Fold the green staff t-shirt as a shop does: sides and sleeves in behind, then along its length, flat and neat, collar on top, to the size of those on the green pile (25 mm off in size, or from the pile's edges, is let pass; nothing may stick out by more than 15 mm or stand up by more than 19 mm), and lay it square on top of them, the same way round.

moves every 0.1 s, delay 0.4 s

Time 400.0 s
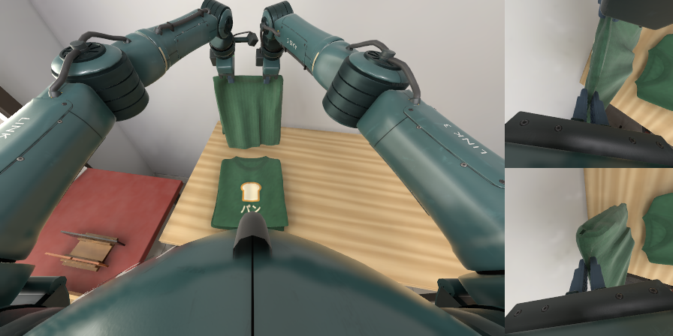C550 R515567413497584554501554416007e542530313 L486566410505584555500555416007e448528314 E500550

R501503500 L500503500
hold
hold
hold
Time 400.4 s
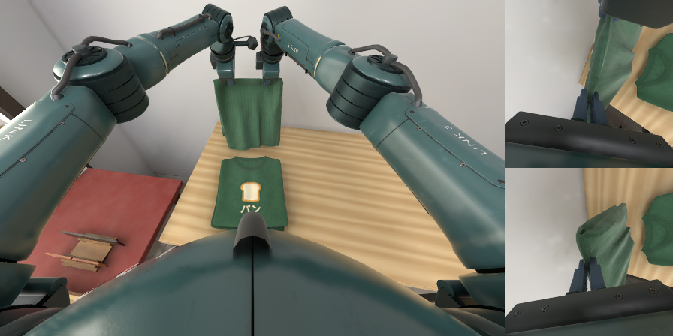C550 R515569413497584554500554416007e543532313 L486569410505584555500555416007e448530314 E500550

hold
hold
hold
hold
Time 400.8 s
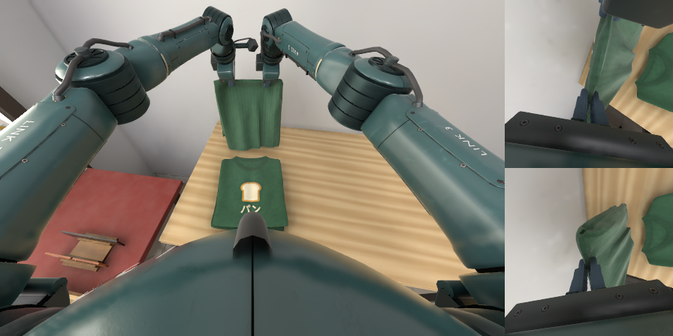C550 R515570413497584554500554416007e544532314 L486570411505584555500555416007e448530314 E500550

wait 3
R500501498 L500501498
R500503496 L499502495
R500504494 L499503494e487496500
R500504493 L499504494
